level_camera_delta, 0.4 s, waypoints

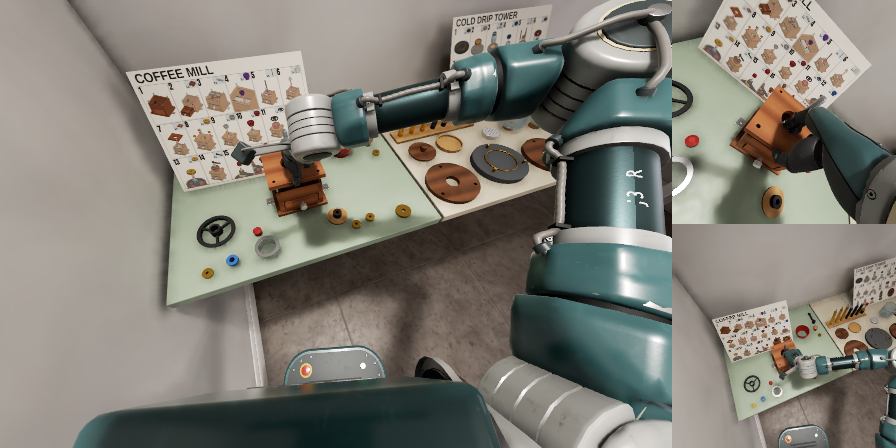R -93 383 375, -3 100 2, -39 -3 92, 39, tips 19 38 124, 21 93 127, 3 91 125, -10 40 66, -21 39 60. Base. Camera 514, 0 84 54, 100 0 0

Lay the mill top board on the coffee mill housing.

R499506500500500500485t501515494i501491501m500491499r500500500l500500500
